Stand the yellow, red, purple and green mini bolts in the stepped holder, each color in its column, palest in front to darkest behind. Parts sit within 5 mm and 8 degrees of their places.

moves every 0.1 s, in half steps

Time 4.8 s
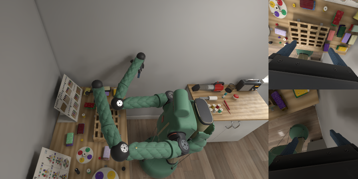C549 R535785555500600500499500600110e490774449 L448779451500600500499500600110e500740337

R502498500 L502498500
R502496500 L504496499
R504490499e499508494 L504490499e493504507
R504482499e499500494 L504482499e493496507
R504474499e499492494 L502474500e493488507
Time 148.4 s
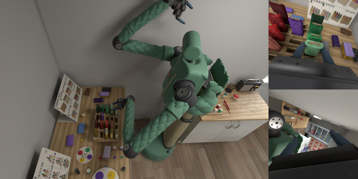C549 R613625556584552516535426558110e486688544 L472832475419559494493500600055e520781354

L504534501e505510505
L500528500
L500514502
L502504502500500500515
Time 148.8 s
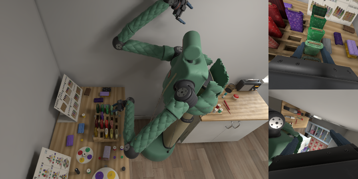C549 R613625556584552516535426558110e486688544 L472838474420559494493500600055e521783354

L503502503
hold
hold
L502494502
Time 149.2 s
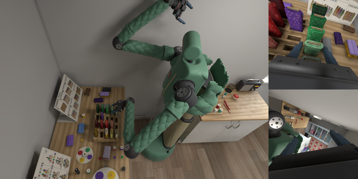C549 R613625556584552516535426558110e486688544 L472839475420559494493500600070e521783355

L504488501
L504476501
L502446500e487480497
L496416499e478466493
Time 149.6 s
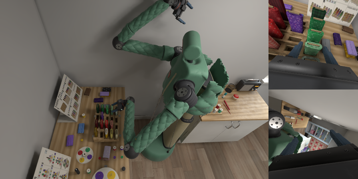C549 R613625556584552516535426558110e486688544 L473834474419559494493500600070e521782354

L472402492495504495500e470446484
L445404481489510488500e466428477
L424424470480520476500e464410467
L409444461474528467500e464398465
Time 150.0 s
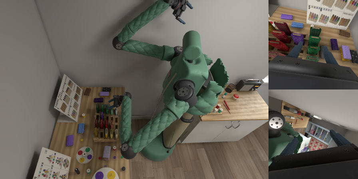C549 R613625556584552516535426558110e486688544 L462816471425565496501508600070e514768349

L406468453469534460500e467400470
L400478448466538456506e467404481
L406492445466536456500e468420495
L407498443468536456500e467432507
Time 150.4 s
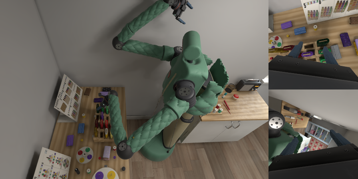C549 R613625556584552516535426558110e486688544 L442812460445584494530526592074e508748344

L409506440468536456500e465444520
L410512438468536458500e462456533
L411520432466538456500
L417526430466536458500
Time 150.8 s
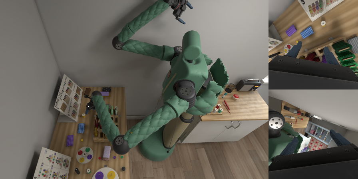C549 R613625556584552516535426558110e486688544 L423815447471594485561531573076e502738348

L414530427464538457500
L418536426464538457500
L423538429466536458500
L429542430467536460500
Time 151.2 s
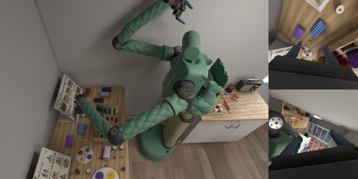C549 R613625556584552516535426558110e486687544 L405823431494594466586522547076e493735362

L433548431467536462500e453512611
L438552432469534464500
L440558431473528469500
L447564436478522476500
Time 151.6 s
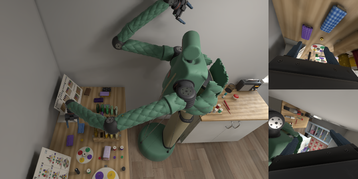C549 R613625557584552516535426558110e486687544 L390834417508585448597505522076e485738381

L455568442487514487500
L465570452
L481552469496502501500
L497528488
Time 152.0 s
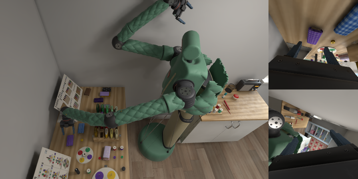C549 R613625556584552516535426558110e486687544 L382847407511581443599499517076e484747395

L503510497
hold
hold
hold
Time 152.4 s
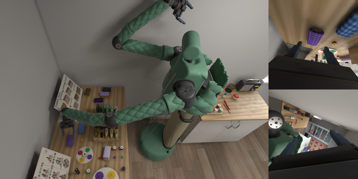C549 R613625556584552516535426558110e486687544 L382849406510581442599500516076e484749395

L504512501
L506526501
L508538500
L508540500
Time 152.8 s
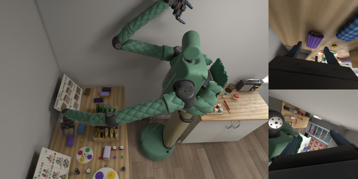C549 R613625556584552516535426558110e486687544 L382854406510581442599500516076e485752399

L509540502
L509532502
L506518499
L506508501500502502460
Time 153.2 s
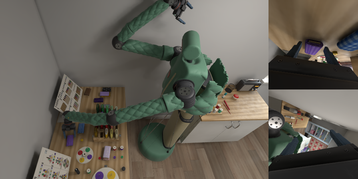C549 R613625556584552516535426558110e486687544 L383862406510581442599500516076e486758405

L506498501500502502460
L506494499500500500460
L507494503500500500460
L507492503498500500490
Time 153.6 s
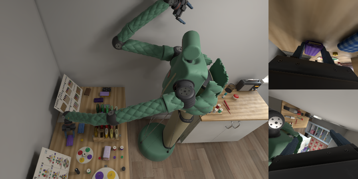C549 R613625556584552516535426558110e486687544 L383863406509581442599500516055e486758405

L506486501498500500490
L507476503500500500490
L512452499e493478495
L521428502e492458465
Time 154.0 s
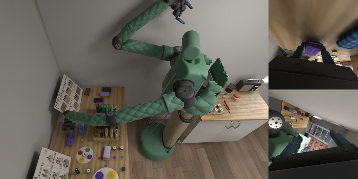C549 R612625557584552516535426558110e486687544 L383859406509581442599500516055e486754399

L531402501502498502500e494444438
L544388507503496503500e500440424
L550388512508490510500e510442416
L553396519516482519500e519452412
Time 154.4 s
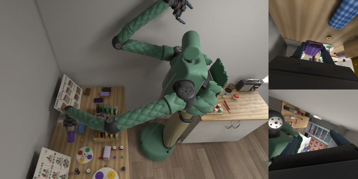C549 R613625556584552516535426558110e486687544 L391839407507583444598504518055e487739377

L557404524522474526500e529462410
L559406528528470533500e540468403
L565408535531466536500e548474403
L570410538533466538500e550480411
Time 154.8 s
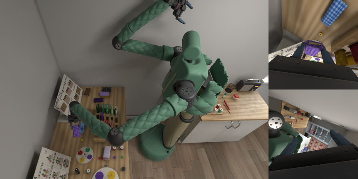C549 R613625556584552516535426558110e486687544 L402820412497592461590520539055e496730354

L575410545533464540500
L580416548533464540500
L586424555534464542500
L587432559534464542500
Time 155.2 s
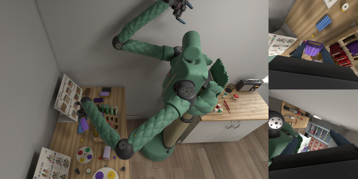C549 R613625556584552516535426558110e486687544 L418804421477595480569531565055e509727335

L591440562534464542500
L594448565534464542500e541516462
L594462565531466540500
L597476569531466540500
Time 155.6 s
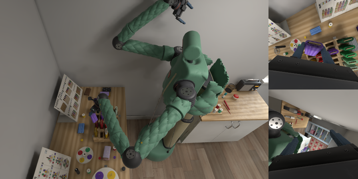C549 R613625556584552516535426558110e486688544 L437793434453588492540529587055e519730326

L598494571533466540500
L594510571534464542500
L586534567531466540500e503584524
L574554557529468539500e501592534
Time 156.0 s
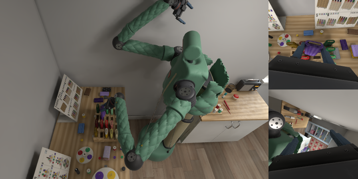C549 R613625556584552516535426558110e486688544 L456796447431572497511515598055e521744327

L557576543526472533500e508596535
L537594529520478526500e516594533
L515600513512488516500e518572525
L502594500e516546515
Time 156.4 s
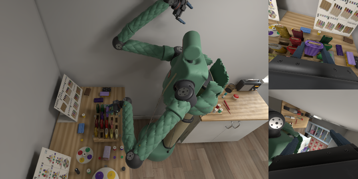C549 R613625556584552516535426558110e486688544 L464814453420559494493501600055e524762334

L497566495e510526508
L498534498500500500500e503512505
L500510500
hold
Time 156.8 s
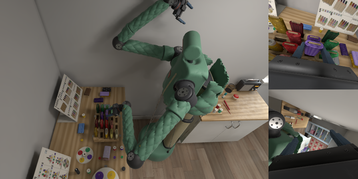C549 R613625556584552516535426558110e486688544 L463824452419559494493500600055e526765334

hold
hold
L501506504
L499516504
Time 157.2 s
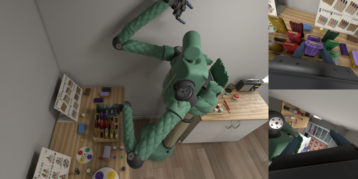C549 R613625556584552516535426558110e486688544 L463824452419559494493500600055e526766334

L501528504
L500532502
L502532502
L502528502e496508509
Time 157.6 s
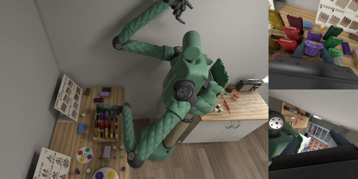C549 R613625556584552516535426558110e486688544 L462831453419559494493500600055e527769336

L502522502
L500514502
L502508502
L502504502500498500515
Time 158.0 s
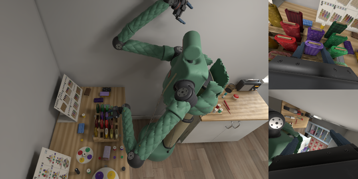C549 R613625556584552516535426558110e486688544 L462835453419559494493500600055e527770336

hold
hold
hold
hold
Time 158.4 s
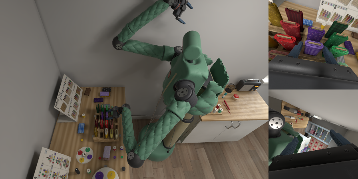C549 R613625556584552516535426558110e486688544 L462836453419559494492500600070e527770337

L507490503
L513480503
L528454506
L543434517e490486500
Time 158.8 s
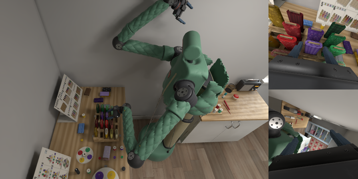C549 R613625556584552516535426558110e486688544 L465832453419559494492500600070e527770336

L546426549500500498500e469498527
L537436586501500494500e448514563
L516462611501500475500e434522590
L498486621503500456506e429518604
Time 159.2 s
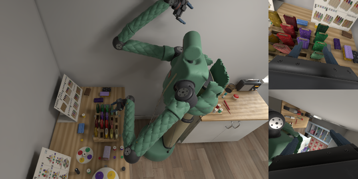C549 R613625556584552516535426558110e486688544 L472820467424565494493500600070e519771347

L482508621503500440500e432516607
L476516622506500433500e435516615
L471520617505500431500e443514615
L470522613507502429500e451516621
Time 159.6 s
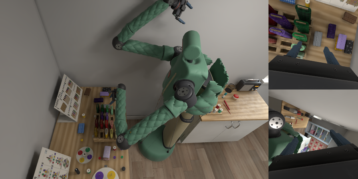C549 R612625557584552516535426558110e486688544 L467823492459591496492501600076e506775369

L463524613507502429500e457518628
L461526603506500433500e463518631
L460526595505500438500
L458526589505500439500
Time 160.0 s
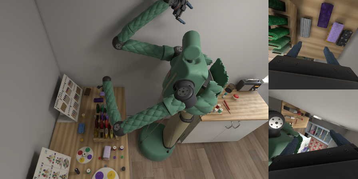C549 R613625557584552516535426558110e486688544 L458829514507600500493501600076e498778396

L460526578504500446500
L460526570505500450500
L458530562503500458500
L453534557503500469500
